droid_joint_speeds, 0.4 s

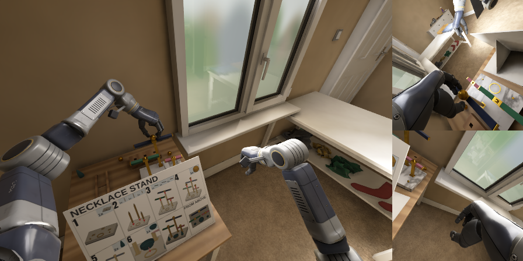R joints 41 40 -53 108 32 -91 10, 505 -165 929, 0 0 -100, 95 30 0, 11, tips 15 29 124, 15 65 125, 6 43 74, -10 40 66, -22 39 60. L joints 35 86 -74 40 111 -88 -76, 614 239 989, 0 0 -100, -14 99 0, 26, tips 15 -27 124, 24 -72 126, 6 -64 124, -10 -42 57, -22 -41 51. Torso joints 562. Base. Head 4 39. Camera 120 6 1434, 77 6 -64, 7 -100 0

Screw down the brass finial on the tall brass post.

[0.00, 0.01, 0.00, -0.01, 0.00, 0.00, 0.00, 0.89, 0.000, 0.000, 0.000, 0.000, 0.000, 0.000, 0.000, 0.000, 0.000, 0.000, 0.000, 0.000, 0.000, 0.000, 0.000, 0.56, 0.02, -0.31, 1.17, -0.60, 1.05, 2.16, 0.70, 0.000, 0.000, 0.000, -0.002, 0.006, -0.002, 0.000, -0.003, 0.002, 0.000, 0.001, 0.008, 0.002, 0.005, 0.009, -0.001, 0.000, 0.000, 0.000, 0.00, 0.00]
